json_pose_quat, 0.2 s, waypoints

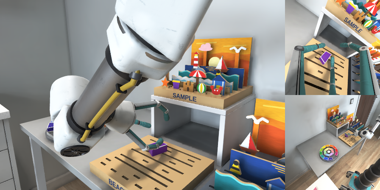R 480 -357 106, 85 -22 -47, -22 -97 5, 60, tips 0 -36 199, 31 18 199, -31 18 200. Base. Camera -33 -597 346, 85 48 -24, 49 -87 -2
{"arm": {"position": [0.480, -0.357, 0.106], "rotation": [0.078, 0.854, -0.082, 0.507], "gripper": 0.060, "thumb": [0.000, -0.036, 0.199], "index": [0.031, 0.018, 0.199], "middle": [-0.031, 0.018, 0.200]}, "base": [0.000, 0.000, 0.000]}

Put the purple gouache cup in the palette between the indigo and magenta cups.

{"arm": {"position": [0.479, -0.358, 0.106], "rotation": [-0.038, 0.857, -0.303, 0.415], "gripper": 0.059}}
